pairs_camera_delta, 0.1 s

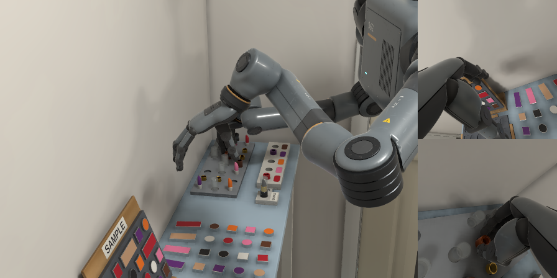R 60 38 1809, 5 91 41, -46 -35 82, 14, tips 17 31 123, 25 62 125, 6 61 124, -13 40 66. L -3 39 1222, 4 91 42, 100 -6 3, 96, tips 17 13 122, 29 -106 123, 6 -107 125, -18 -107 121. Base. Camera 821, -4 -91 -42

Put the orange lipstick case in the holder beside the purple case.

R: position x=+1 y=-11 z=-6 grip=-14 thumb thumb_x=+0 thumb_y=+7 thumb_z=-2 index index_x=+0 index_y=-3 index_z=-1 middle middle_x=+0 middle_y=-2 middle_z=-1 ring ring_x=+0 ring_y=+0 ring_z=-3 | L: position x=+0 y=+0 z=+0 | base forward=+0 left=+0 turn_left=+0.0
